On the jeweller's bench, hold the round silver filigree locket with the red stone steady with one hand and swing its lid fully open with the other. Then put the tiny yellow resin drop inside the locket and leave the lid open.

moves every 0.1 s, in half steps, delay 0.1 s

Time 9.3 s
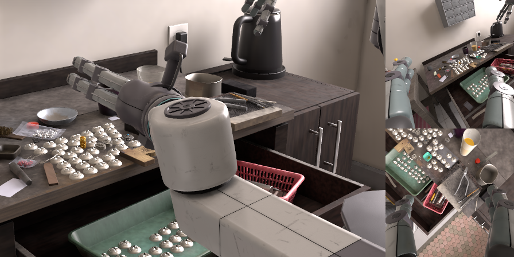C521 R535569607457590508495488599126t500425646i512574647m488574647e646552591 L480562447466507594588536530126t500575645i512426647m488426647e558562317

R502496499 L502498499
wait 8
R499498498500502500500 L503498501t500499500i500501500m500501500
R480506498496510501500t500506500i500494500m500494500 L505508515503498490500t500495500i500505500m500505500
R457514498492522503500t500512500i500489500m500489500 L508518535507496478500i500505500m500505500
R432524498491534503500i500489500m500489500 L509532558509492465500t500495500i500505500m500505500
R415532497489542504500t500510499i500490499m500490499e428480544 L510538573512492456500t500496500i500504500m500504500
R404536497486546507500t500507500i500489500m500489500e414486546 L513542580513490451500t500496500i500505500m500505500
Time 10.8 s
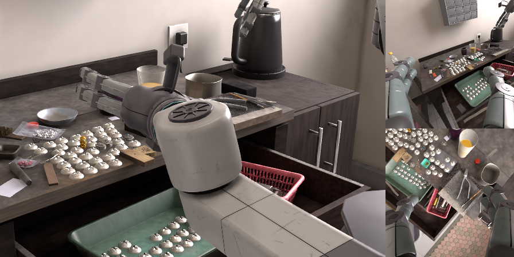C521 R527572607458590510509493599111t500435646i512564647m488564647e641550595 L481566453464508593591523533122t500570646i512431647m488431647e554565319

R402534498486548507500t500506500i500489500m500489500e409492544 L515544580513490451500i500504500m500504500e445566550
R402532498486550507500t500505500i500488500m500488500e402494542 L518542583513490451500t500497500i500504500m500504500e449582560
R403534495487548506500t500506500i500489499m500489499e396500536 L515544580513490451500i500504500m500504500e459598571
R403534495487548506500t500507500i500489494m500489494 L513544580513488451500t500497500i500504500m500504500e470612584
R401534496485550505500t500508500i500488489m500488489 L513546580513488451500t500497500i500504500m500504500e484626596
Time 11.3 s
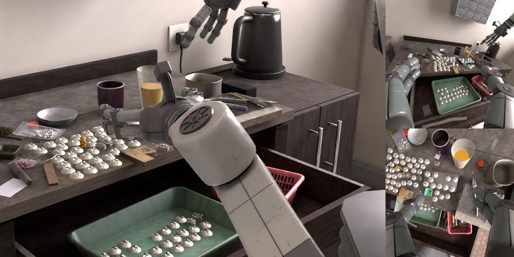C521 R501582607459590516549507587086t500445646i512548647m488548647e617548606 L484578475462514591589478541110t500565646i512438647m488438647e540582333

R402534498485548505500t500509499i500487485m500487485 L513544582513490451500t500497500i500504500m500504500e500632612
R406536498485544501500t500509495i500489489m500489489 L513542580513490451500t500497500i500504500m500504500e519628623
R411538499485536493500t500509492i500490494m500490494 L515542581515490451500t500497500i500504500m500504500e538624635
R417544499483526481500t500509489i500492498m500492498 L515546581515488451500t500497500i500504500m500504500e555614644
R426550500479514469500t500512488i500495500m500495500 L513548580515490452500t500497500i500504500m500504500e574602650
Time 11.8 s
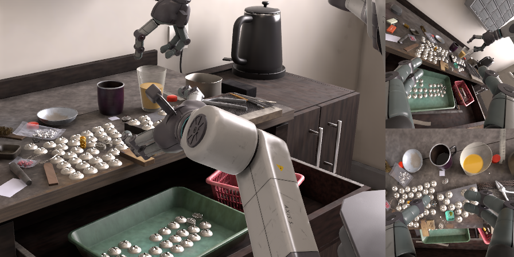C521 R477592607467592518579517559054t500458642i512529631m488529631e589551609 L487590496462521590566438542100t500560646i512444647m488444647e542614361

R432556500479506463500t500510491i500496500m500496500 L508552578518490454500t500496500i500504500m500504500e588582647
R447558499481500464500t500508495i500498500m500498500 L500562568524492458500i500505500m500505500e596560621
R458558495484500472500t500506499 L495572561532492464500t500496500i500505500m500505500e594542597
R478558499490500482500t500499503 L489582548536494471500t500496500i500505500m500505500e571524558
R491560499t500504500 L487584542540494474500t500496500i500505500m500505500e541512533
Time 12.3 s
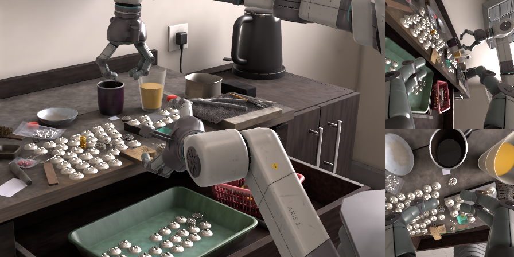C521 R461608607496600502585502552034t500472629i512523631m488523631e557556602 L488606516464518591533411531089t500555646i512450647m488450647e564634394

R497560499499500498500 L486572534535494479500t500496500i500505500m500505500
R501560497 L490556527528496484500t500496500i500505500m500505500
R502548499 L496528512514498493500t500496500i500505500m500505500
R502538499 L499510503t500496500i500505500m500505500
R501518497 Lt500496500i500505500m500505500
